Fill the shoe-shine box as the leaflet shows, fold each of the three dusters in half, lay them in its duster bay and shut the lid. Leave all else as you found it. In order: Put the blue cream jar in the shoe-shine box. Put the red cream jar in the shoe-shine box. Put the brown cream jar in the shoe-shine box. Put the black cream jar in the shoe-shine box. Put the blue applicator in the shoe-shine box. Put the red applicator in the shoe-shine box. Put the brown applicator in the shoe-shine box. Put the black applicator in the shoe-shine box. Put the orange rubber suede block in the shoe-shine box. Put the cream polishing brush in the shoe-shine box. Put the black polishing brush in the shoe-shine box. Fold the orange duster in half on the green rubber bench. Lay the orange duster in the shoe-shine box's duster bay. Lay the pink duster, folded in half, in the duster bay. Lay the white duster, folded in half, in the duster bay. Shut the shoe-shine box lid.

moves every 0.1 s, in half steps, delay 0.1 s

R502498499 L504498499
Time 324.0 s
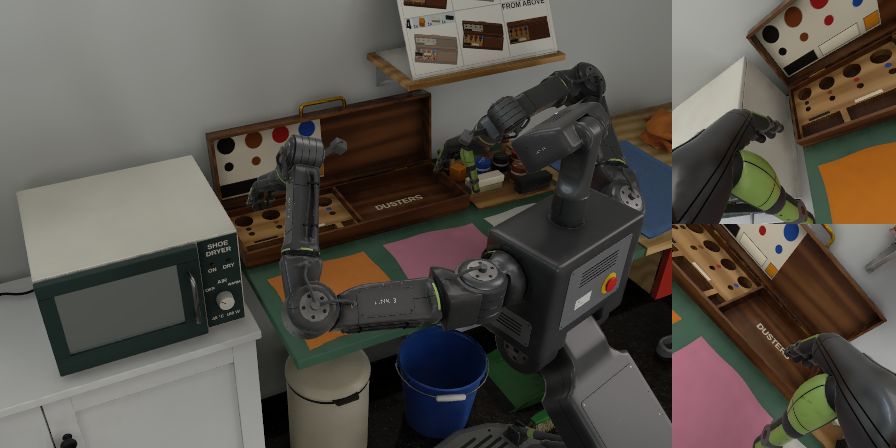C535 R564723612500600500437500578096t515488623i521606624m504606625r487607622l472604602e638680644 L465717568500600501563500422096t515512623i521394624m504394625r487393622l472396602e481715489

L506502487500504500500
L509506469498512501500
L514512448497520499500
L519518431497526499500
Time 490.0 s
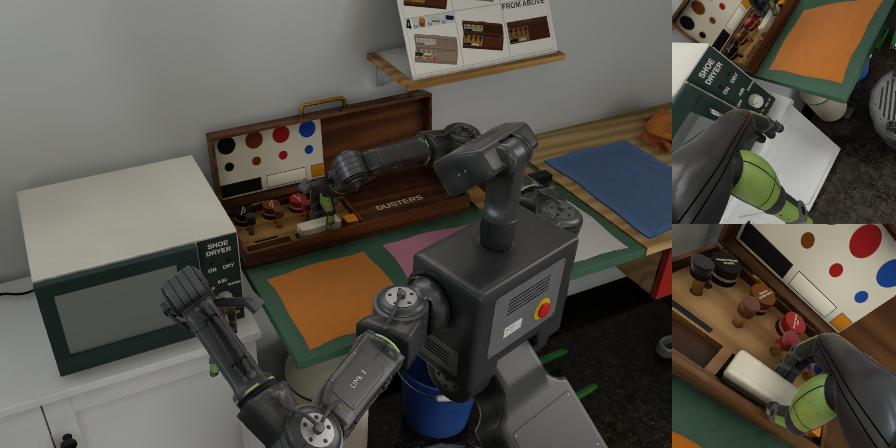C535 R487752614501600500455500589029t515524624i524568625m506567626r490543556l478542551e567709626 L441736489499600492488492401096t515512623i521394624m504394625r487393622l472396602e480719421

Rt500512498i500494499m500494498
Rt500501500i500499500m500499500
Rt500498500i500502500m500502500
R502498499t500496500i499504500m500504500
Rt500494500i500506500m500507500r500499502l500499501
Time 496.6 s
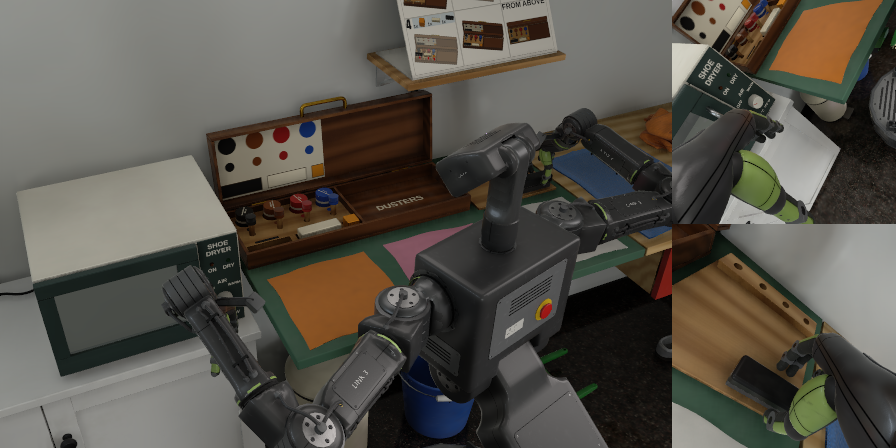C535 R628755670500600500460500592049t515515624i524579626m506579625r490541566l479539560e680724588 L441736488499600492488492401096t515512623i521394624m504394625r487393622l472396602e480719421

R498500501
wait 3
R496500501
hold
R496500501
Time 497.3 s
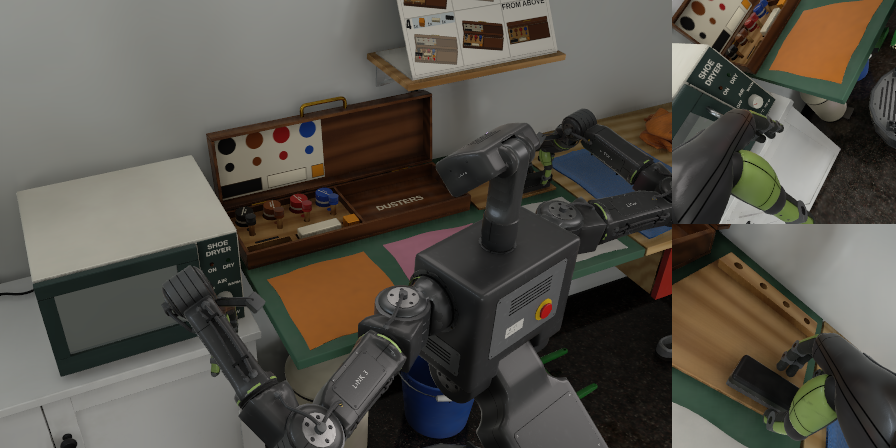C535 R628755670500600500460500592049t515515624i524579626m506579625r490541566l479539560e680724588 L441736488499600492488492401096t515512623i521394624m504394625r487393622l472396602e480719421

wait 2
Rt500505500i500495500m500495500
hold
Rt500505500i500494500m500495500
Rt500504500i500494500m500495500
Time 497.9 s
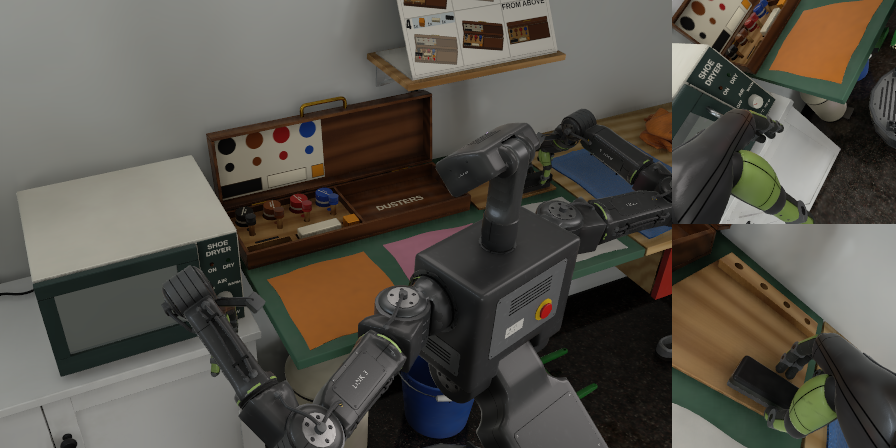C535 R628755670500600500460500592041t515519624i524575626m506575625r490541566l479539560e680724588 L441736488499600492488492401096t515512623i521394624m504394625r487393622l472396602e480719421

Rt500503500i500494500m500495500
Rt500503500i500494500m500495500
Rt500504500i500494500m500495500
Rt500499500i500499499m500495500
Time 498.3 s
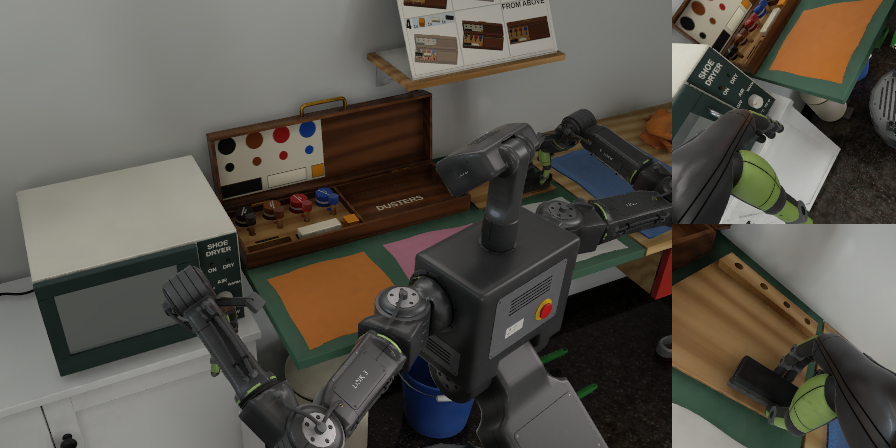C535 R628755670500600500460500592032t515522624i524568626m506569625r490541566l479539560e680724588 L441736488499600492488492401096t515512623i521394624m504394625r487393622l472396602e480719421

Rt500504499i500497499m500499499
Rt501513497i499493498m500496498r500500498l500500498
Rt502522495i499490498m499493497r500500497
Rt502522494i498489497m499491497l501500497
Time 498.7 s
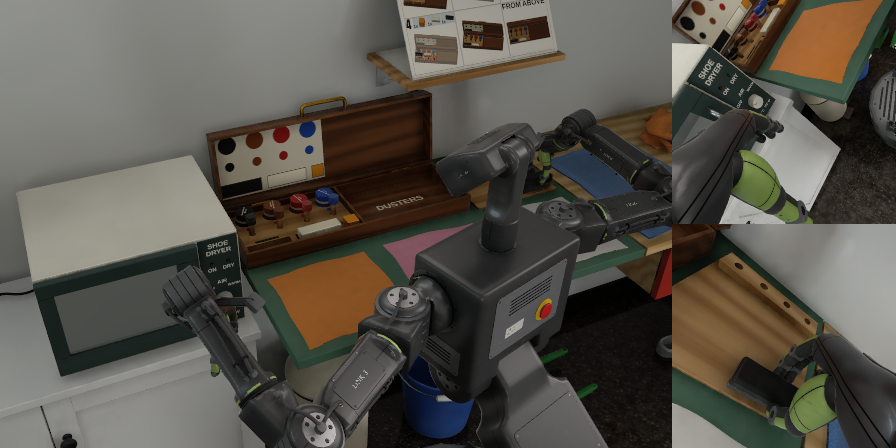C535 R628755670500600500460500592030t515522624i524567625m507568625r490541565l478539559e680724588 L441736488499600492488492401096t515512623i521394624m504394625r487393622l472396602e480719421

Ri498488497m499490497r500500497
Rr500500497l501501498
Rt502521495l501500498
Rr500500497l500500498
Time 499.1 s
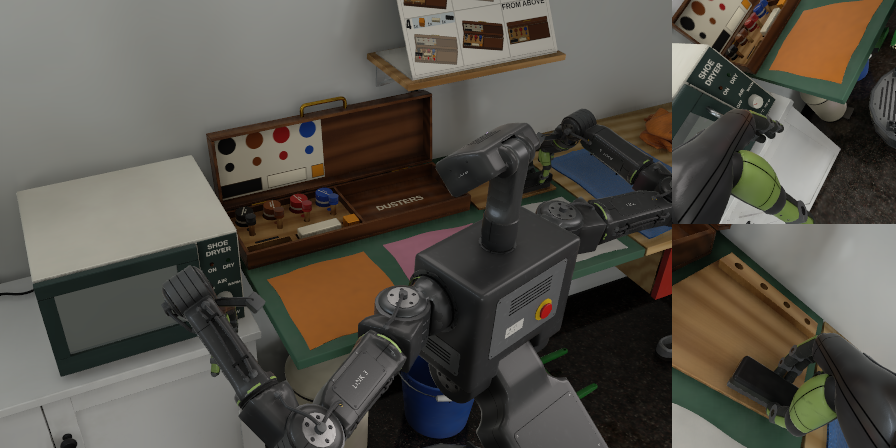C535 R628755670499600500460500592029t515523624i523567626m506567625r490540560l479540555e680724588 L441736488499600492488492401096t515512623i521394624m504394625r487393622l472396602e480719421

hold
R499498503t502522494r500501497l500500498
R499488503
R498478501l500501498
R496464501r499501498
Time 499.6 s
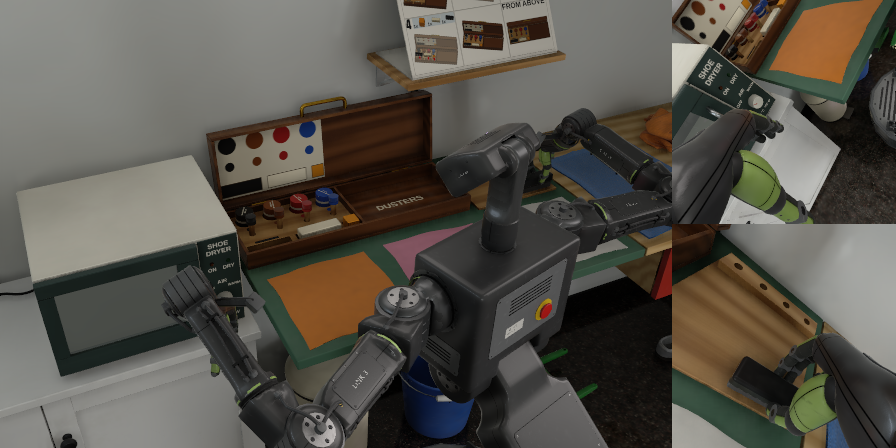C535 R628753670500600500460500592029t515523624i523567626m506567625r490541557l479540553e680724588 L441736489499600492488492401096t515512623i521394624m504394625r487393622l472396602e480719421

R492452501
R480452499
R466460494r500501499l500501499
R442476483
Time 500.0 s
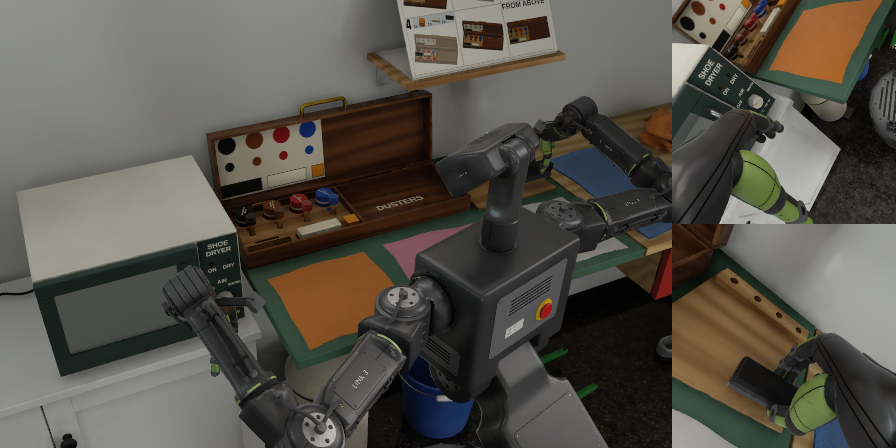C535 R626745669499600500460500592029t515523624i523567626m506567625r490542556l478541552e679723591 L441736488499600492488492401096t515512623i521394624m504394625r487393622l472396602e480719421

R425490473
R415496468
R413496467500498500500
R413498467
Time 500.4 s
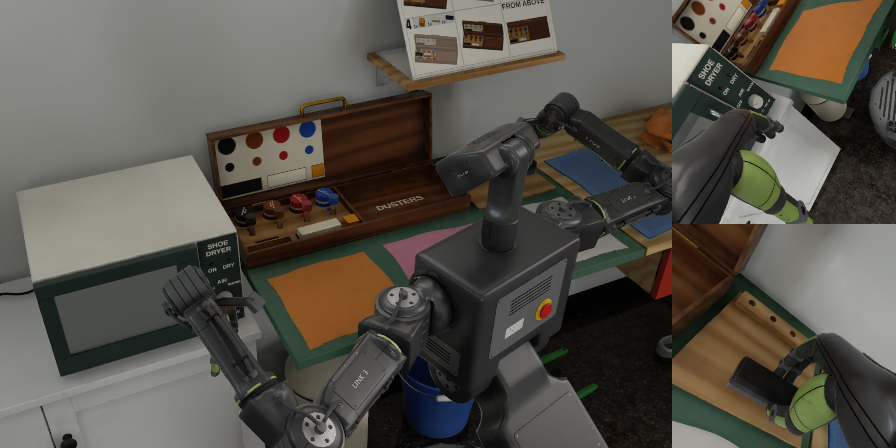C535 R612742664500600500460500592029t515523624i523567626m506567625r490543555l478542551e676722597 L441736488499600492488492401096t515512623i521394624m504394625r487393622l472396602e480719421

R413500467
R413500469
R413500469
R414500466
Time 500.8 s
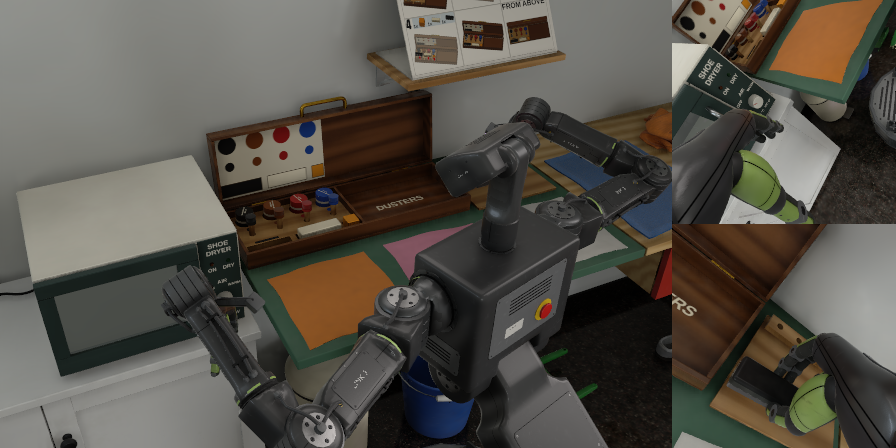C535 R593742657500600501459499591029t515523624i523567626m506567625r490543555l478542551e669720607 L441736488499600492488492401096t515512623i521394624m504394625r487393622l472396602e480719421

R414498466e445486553
R413498467e440482555
R413498469e431478554
R415500468
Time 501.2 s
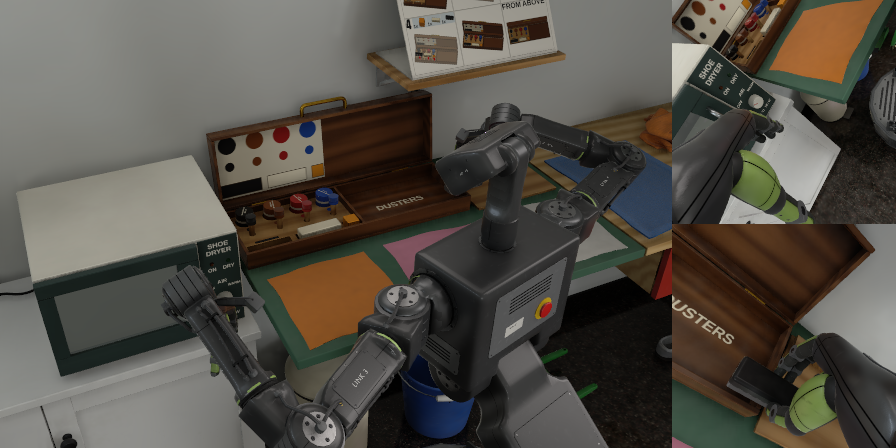C535 R575742650500600501459499591029t515523624i523567626m506567625r490543555l478542551e658717619 L441736489499600492488492401096t515512623i521394624m504394625r487393622l472396602e481718421

R415498468
R414500466
R415500468
R415500468
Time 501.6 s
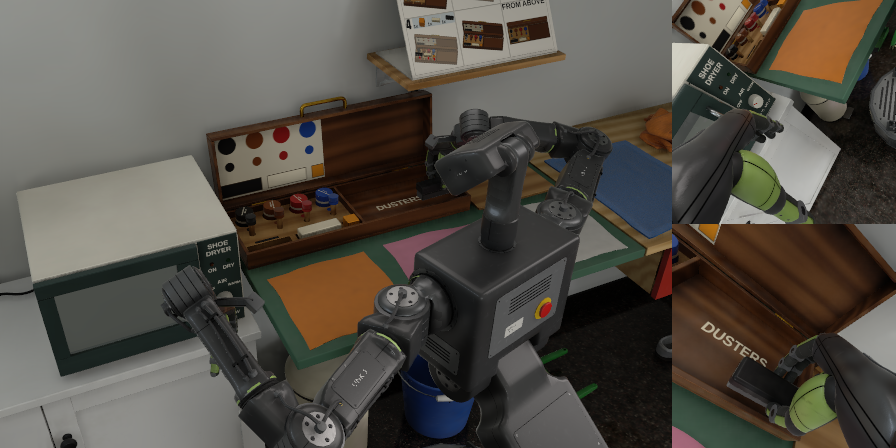C535 R554742642500600500459500591029t515523624i523567626m506567625r490543555l478542551e635713632 L441736488499600492488492401096t515512623i521394624m504394625r487393622l472396602e481719421

R415498468e405480525
R414498466e405480519
R416498465e402482512
R416500465
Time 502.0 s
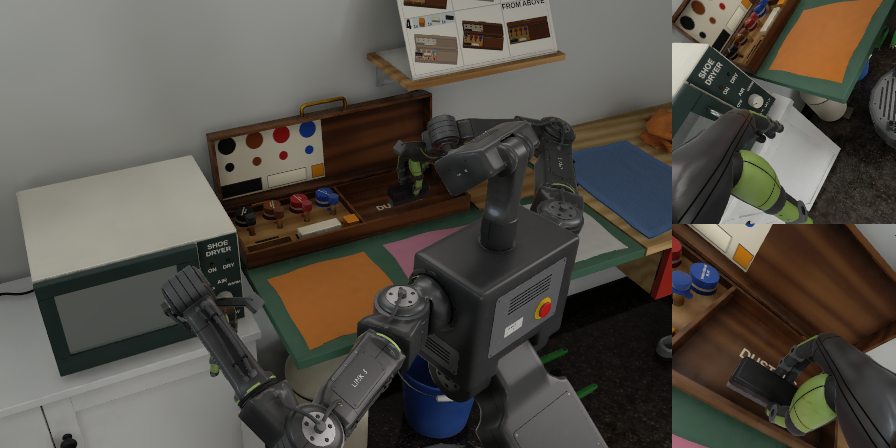C535 R538742635500600500459500591029t515523624i523567626m506567625r490543555l478542551e620710636 L441736489499600492488491401096t515512623i521394624m504394625r487393622l472396602e481719421

R419498467
R419500467t501522494
R418500465
R420500464
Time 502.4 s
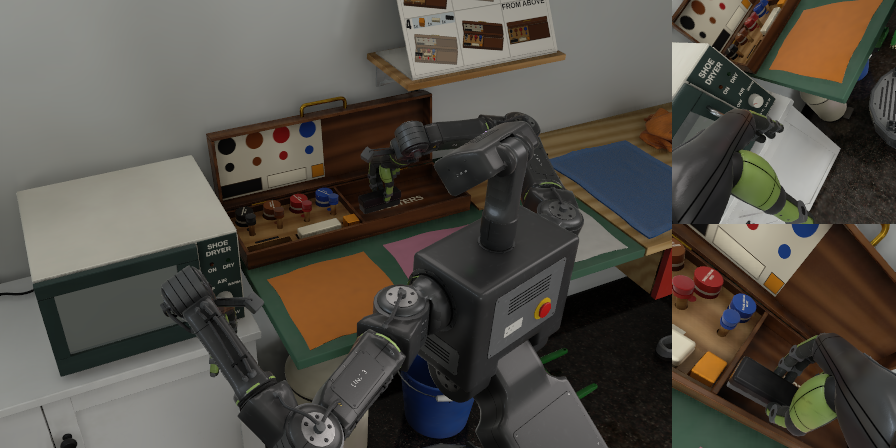C535 R520742628500600500459500591029t515523624i523567626m506567625r490543555l478542551e599707636 L441736488499600492488492401096t515512623i521394624m504394625r487393622l472396602e481719421

R419498462
R419498462
R419500462
R420500464
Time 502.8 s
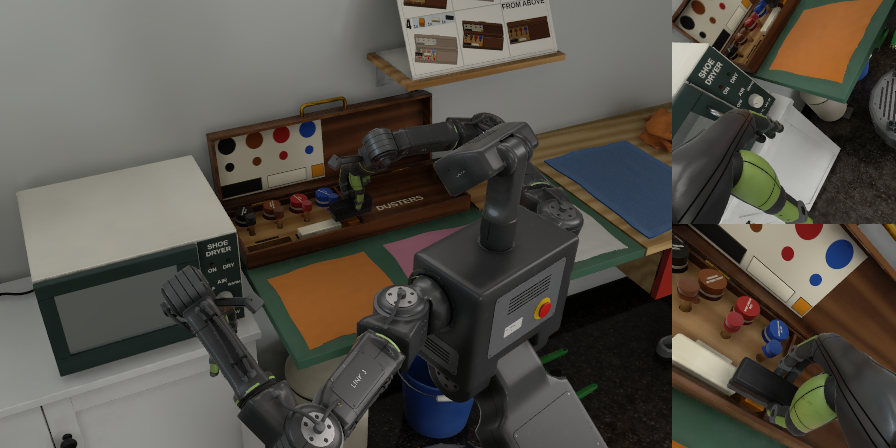C535 R502742620500600500459500591029t514523624i523567626m506567625r490543555l478542551e580705631 L440736489499600492488492401096t515512623i521394624m504394625r487393622l472396602e481719421

R420498464
R419498462
R419498462
R419498462
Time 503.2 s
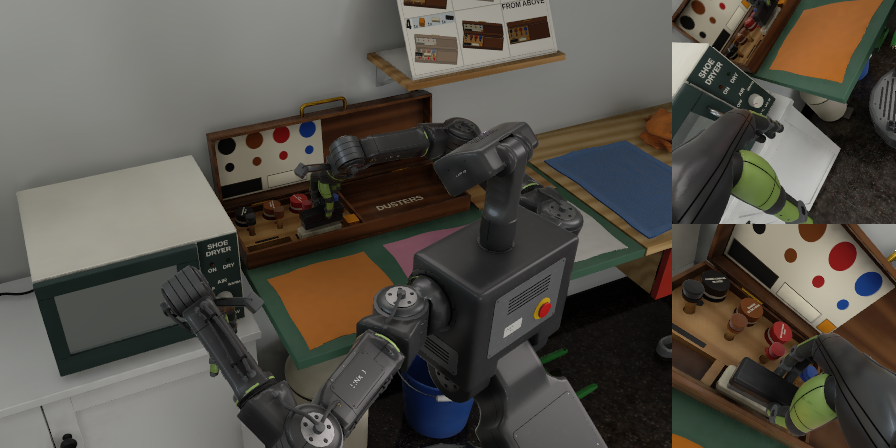C535 R482742611501600499459501591029t514523624i523567626m506567625r490543555l478542551e559704619 L440736489499600492488491401096t515512623i521394624m504394625r487393622l472396602e481719421

R420498464e434482433
R421498466e436482426
R425498466
R445506474
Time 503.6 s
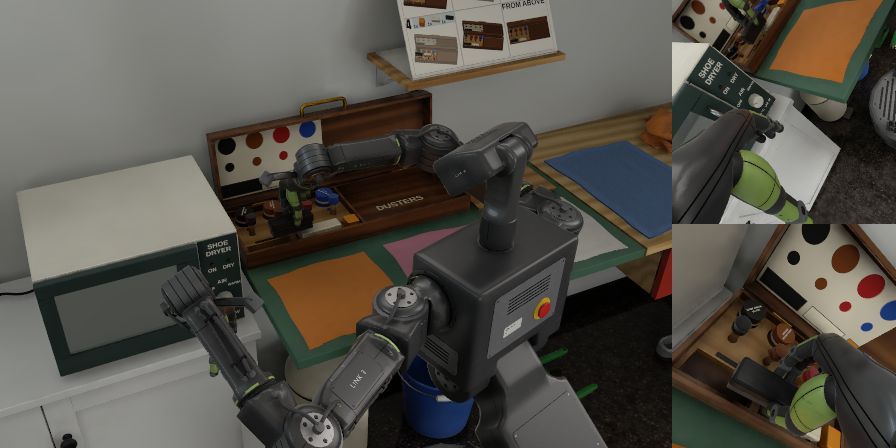C535 R466743604501600499459501591029t514523624i523567626m506567625r490543555l478542551e548701608 L440736489499600492488491401096t515512623i521394624m504394625r487393622l472396602e481719421

R464514484
R483522496
R494524500
R499520503503500501500
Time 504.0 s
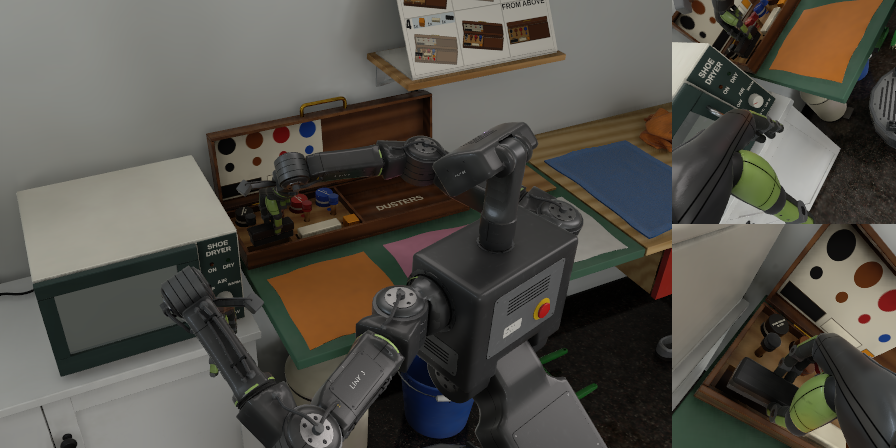C535 R456746600501600499459501591029t514523624i523567626m506567625r490543555l478542551e541704599 L440737488499600492488492401096t515512623i521394624m504394625r487393622l472396602e481719421

R500514500
hold
R502500499
hold
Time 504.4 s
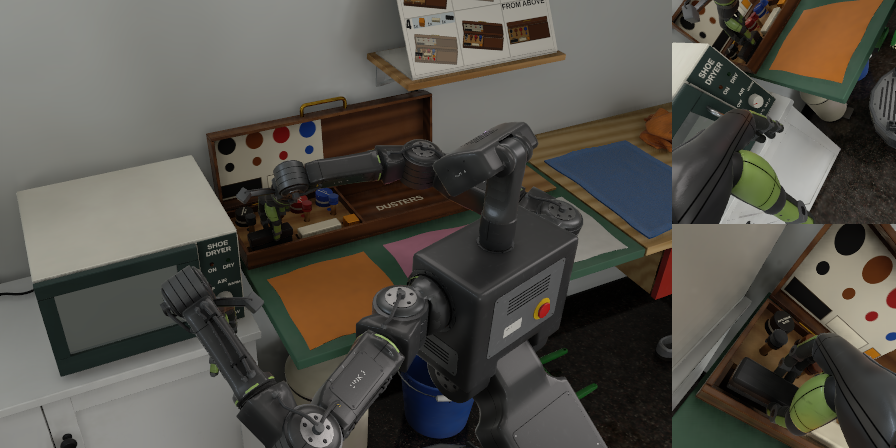C535 R456749600500600500459500591029t514523624i523567626m506567625r490543555l478542551e540705599 L440736489499600492488492401096t515512623i521394624m504394625r487393622l472396602e481719421

hold
R503498501
hold
R506498500
hold
R504496500
hold
